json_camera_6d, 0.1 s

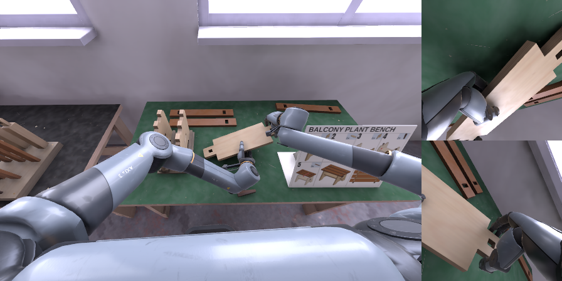R 309 -55 703, 31 50 81, -21 -80 57, 61, tips 17 8 124, 27 86 125, 6 86 124, -16 87 121. L 160 25 719, 4 -85 52, -30 -51 -81, 12, tips 17 -32 123, 25 -60 124, 6 -61 124, -14 -61 121. Base. Camera 1443, 0 -59 -81
{"right": {"position": [0.309, -0.055, 0.703], "rotation": [-0.928, 0.344, 0.140, -0.209, -0.796, 0.568], "gripper": 0.061, "thumb": [0.017, 0.008, 0.124], "index": [0.027, 0.086, 0.125], "middle": [0.006, 0.086, 0.124], "ring": [-0.016, 0.087, 0.121]}, "left": {"position": [0.160, 0.025, 0.719], "rotation": [-0.954, 0.127, 0.273, -0.299, -0.509, -0.807], "gripper": 0.012, "thumb": [0.017, -0.032, 0.123], "index": [0.025, -0.060, 0.124], "middle": [0.006, -0.061, 0.124], "ring": [-0.014, -0.061, 0.121]}, "base": [0.000, 0.000, 0.000]}

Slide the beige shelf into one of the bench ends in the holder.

{"right": {"position": [0.309, -0.054, 0.703], "rotation": [-0.928, 0.344, 0.140, -0.209, -0.796, 0.568], "gripper": 0.077, "thumb": [0.017, 0.000, 0.124], "index": [0.028, 0.094, 0.125], "middle": [0.006, 0.094, 0.125], "ring": [-0.017, 0.094, 0.121]}, "left": {"position": [0.161, 0.024, 0.717], "rotation": [-0.953, 0.129, 0.275, -0.301, -0.506, -0.808], "gripper": 0.000, "thumb": [0.020, -0.058, 0.112], "index": [0.024, -0.045, 0.118], "middle": [0.006, -0.051, 0.120], "ring": [-0.014, -0.058, 0.120]}, "base": [0.000, 0.000, 0.000]}
